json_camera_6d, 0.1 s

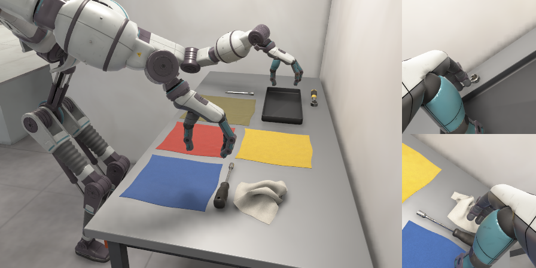R 16 35 921, 0 90 44, 97 11 -21, 78, tips 22 10 154, 30 107 155, 6 109 154. L 403 -250 1572, 12 91 41, -95 -1 31, 79, tips 21 -7 153, 30 -106 155, 6 -108 154. Base. Camera 1435, 0 -90 -44
{"right": {"position": [0.016, 0.035, 0.921], "rotation": [0.240, -0.429, 0.871, 0.971, 0.109, -0.214], "gripper": 0.078, "thumb": [0.022, 0.010, 0.154], "index": [0.030, 0.107, 0.155], "middle": [0.006, 0.109, 0.154]}, "left": {"position": [0.403, -0.250, 1.572], "rotation": [-0.283, 0.423, -0.860, -0.951, -0.011, 0.308], "gripper": 0.079, "thumb": [0.021, -0.007, 0.153], "index": [0.030, -0.106, 0.155], "middle": [0.006, -0.108, 0.154]}, "base": [0.000, 0.000, 0.000]}

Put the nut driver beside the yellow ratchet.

{"right": {"position": [0.026, 0.048, 0.918], "rotation": [0.241, -0.429, 0.870, 0.971, 0.106, -0.216], "gripper": 0.074, "thumb": [0.022, 0.011, 0.153], "index": [0.030, 0.104, 0.154], "middle": [0.006, 0.104, 0.154]}, "left": {"position": [0.431, -0.252, 1.582], "rotation": [-0.275, 0.419, -0.865, -0.950, 0.017, 0.311], "gripper": 0.072, "thumb": [0.021, -0.012, 0.153], "index": [0.030, -0.103, 0.155], "middle": [0.006, -0.103, 0.154]}, "base": [0.000, 0.000, 0.000]}
